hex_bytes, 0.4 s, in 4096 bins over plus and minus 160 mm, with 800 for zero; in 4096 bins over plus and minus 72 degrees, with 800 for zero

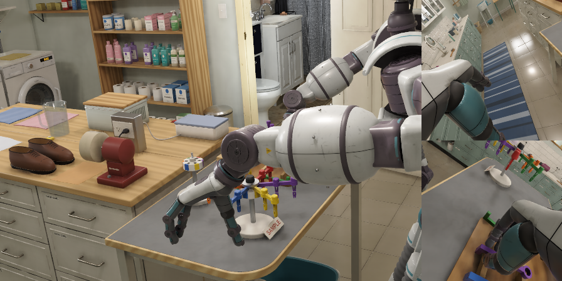R 239 899 2077, 0 100 0, -52 0 -85, 13, tips 22 39 153, 30 71 155, 6 73 155. L -67 617 1065, 0 100 0, 94 0 -33, 119, tips 21 14 152, 30 -130 154, 6 -130 154. Base. Camera 952, -3 35 94, 100 9 0

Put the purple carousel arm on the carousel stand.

7FB8087B0800800800FFF8028427ED8007C77EC8007E07F8800800800800800800000800800800800800800800800800800800800
